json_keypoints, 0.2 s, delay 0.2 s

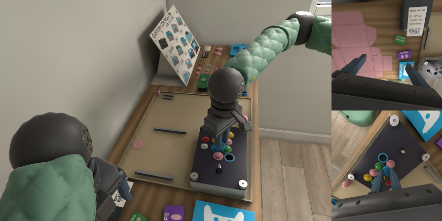R 664 11 910, 1 0 -100, 31 95 0, 18. L 741 394 1043, 0 0 -100, 0 -100 0, 110. Base. Camera 514 461 1447, 46 -61 -65, -84 -52 -11
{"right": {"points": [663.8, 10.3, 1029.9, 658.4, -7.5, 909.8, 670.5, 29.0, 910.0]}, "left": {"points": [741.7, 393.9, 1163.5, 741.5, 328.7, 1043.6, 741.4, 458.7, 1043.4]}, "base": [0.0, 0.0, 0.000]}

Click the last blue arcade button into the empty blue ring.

{"right": {"points": [633.4, 15.0, 1019.2, 630.5, 5.8, 899.2, 637.3, 24.7, 899.2]}, "left": {"points": [742.0, 393.8, 1163.0, 741.7, 328.7, 1043.0, 741.6, 458.7, 1042.9]}, "base": [0.1, 0.0, 0.000]}
